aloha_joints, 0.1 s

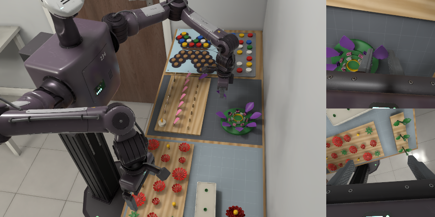R joints -23 135 28 112 -71 37 138, 441 -308 378, 0 0 -100, 0 -100 0, 110. L joints 79 62 -97 84 -76 -2 -55, 471 394 116, -6 0 -100, -22 97 2, 30. Torso joints 796. Base. Camera 756 -654 1191, -35 59 -73, 91 40 -11
[1.385, 1.083, -1.696, 1.463, -1.324, -0.040, -0.965, 0.27, -0.393, 2.353, 0.495, 1.948, -1.234, 0.637, 2.411, 1.00, 0.796, 0.000, 0.000, 0.000]

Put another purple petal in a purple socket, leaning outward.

[1.413, 0.997, -1.733, 1.404, -1.326, -0.041, -1.366, 0.24, -0.392, 2.352, 0.494, 1.948, -1.234, 0.637, 2.411, 1.00, 0.796, 0.000, 0.000, 0.000]
